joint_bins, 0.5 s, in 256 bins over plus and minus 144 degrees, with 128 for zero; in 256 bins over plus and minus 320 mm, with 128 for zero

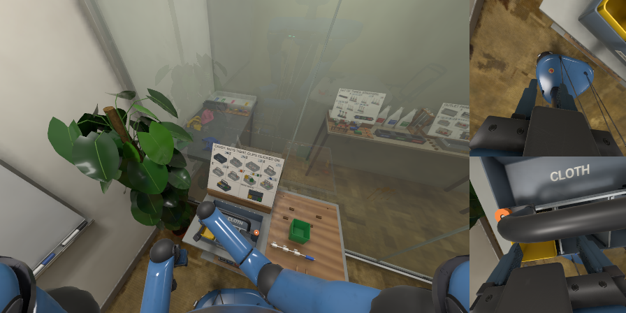R joints -46 16 83 -5 -97 65, 421 106 184, 9 -3 -100, -35 -94 -1, 94. L joints 6 -29 129 0 -97 0, 268 235 190, 5 0 -100, 10 -100 0, 36. Torso joints 815. Base. Camera 112 1 994, 71 0 -71, 0 -100 0

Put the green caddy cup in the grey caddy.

137 113 150 128 122 119 255 128 128 128 128 128 128 98 128 128 128 128
